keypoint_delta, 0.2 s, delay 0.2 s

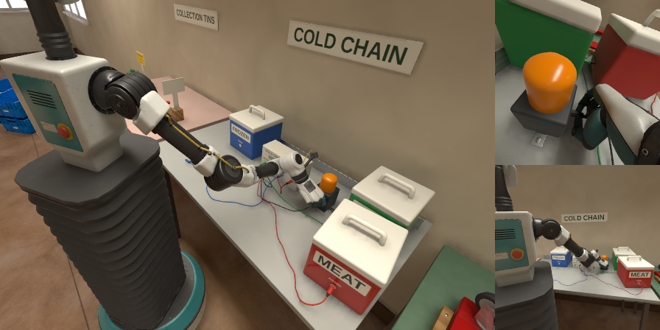R 318 732 731, 28 94 18, 55 0 -84, 0, tips 14 36 105, 19 56 107, 6 45 63, -10 43 56, -22 42 51. Base. Camera 771, 2 60 80, 100 -4 0

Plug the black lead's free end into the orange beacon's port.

R506498504500500501500500501t506518489i504481487m500500500r500500500l500500500 B500500500
